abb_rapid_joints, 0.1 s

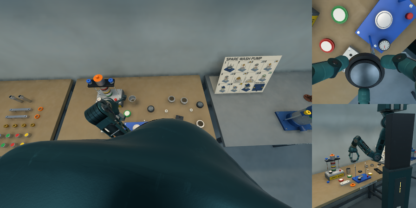R joints -69 9 130 -26 -105 -153, 246 302 244, 1 1 -100, -89 -46 -1, 54, tips 0 -33 152, 31 18 152, -31 18 152. Torso joints 794. Base. Camera 90 18 868, 43 13 -89, 29 -96 0
MoveAbsJ [-69.1,9.3,130.4,-26.3,-105.2,-153.3], vmax, fine, tool0;
g_MoveTo 53.5;
Set_thumb [0.0,-33.4,152.4];
Set_index [30.7,17.7,151.9];
Set_middle [-31.4,18.2,152.2];
Set_torso [793.6];
Set_base [0.0,0.0,0.0];

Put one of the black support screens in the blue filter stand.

MoveAbsJ [-63.9,2.2,136.0,-26.4,-104.7,-152.7], vmax, fine, tool0;
g_MoveTo 38.8;
Set_thumb [0.0,-28.7,151.0];
Set_index [24.7,15.7,150.9];
Set_middle [-26.0,15.5,150.4];
Set_base [-0.1,0.0,0.0];
